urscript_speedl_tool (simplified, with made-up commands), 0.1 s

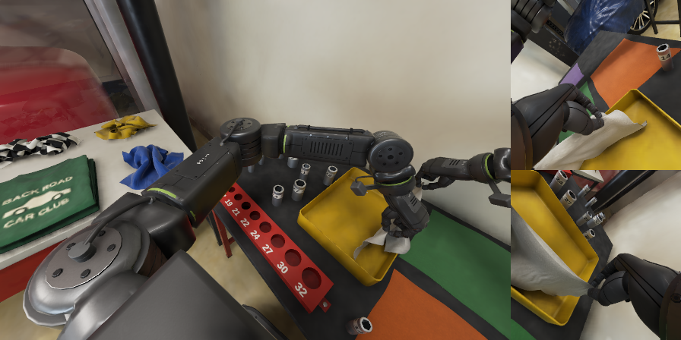R 470 366 315, 20 97 16, -62 0 78, 0, tips 12 34 103, 14 46 105, 6 38 53, -9 36 47, -18 35 43. L 312 378 190, 7 100 6, -62 0 78, 0, tips 11 -34 104, 14 -46 105, 6 -38 55, -8 -35 49, -18 -35 44. Base. Head 36 44. Camera 511, 0 69 72, 100 0 0

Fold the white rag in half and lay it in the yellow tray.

right: speedl(in_tool([0.010, 0.026, 0.035, 0.00, 0.00, 0.00]), a=5)
right: rq_move(255)
right: set_thumb([0.000, 0.000, 0.000])
right: set_index([0.000, 0.000, 0.000])
right: set_middle([0.000, 0.000, 0.000])
right: set_ring([0.000, 0.000, 0.000])
right: set_little([0.000, 0.000, 0.000])
left: speedl(in_tool([0.010, 0.028, 0.026, 0.00, 0.00, 0.00]), a=5)
left: rq_move(255)
left: set_thumb([0.000, 0.000, 0.000])
left: set_index([0.000, 0.000, 0.000])
left: set_middle([0.000, 0.000, 0.000])
left: set_ring([0.000, 0.000, 0.000])
left: set_little([0.000, 0.000, 0.000])
set_base([0.000, 0.000, 0.00])
set_head([0.00, 0.00])
